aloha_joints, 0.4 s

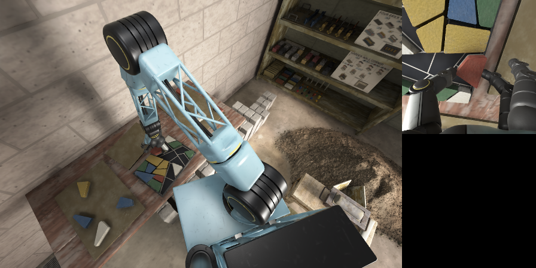R joints -28 54 2 117 14 6 -31, 542 294 66, 2 7 -100, 68 73 7, 52, tips 0 -39 176, 30 95 176, 0 37 178, -30 95 176. Torso joints 748. Base. Camera 5 183 1024, 49 -17 -85, -32 -95 0
[-0.492, 0.936, 0.033, 2.037, 0.242, 0.113, -0.547, 0.34, 0.000, -0.039, 0.176, 0.030, 0.095, 0.176, 0.000, 0.037, 0.178, -0.030, 0.095, 0.176, 0.748, 0.000, 0.000, 0.000]

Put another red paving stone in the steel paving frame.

[-0.495, 0.973, 0.040, 2.050, 0.241, 0.017, -0.545, 0.25, 0.000, -0.023, 0.172, 0.030, 0.095, 0.176, 0.000, 0.013, 0.171, -0.030, 0.095, 0.176, 0.748, 0.000, 0.000, 0.000]
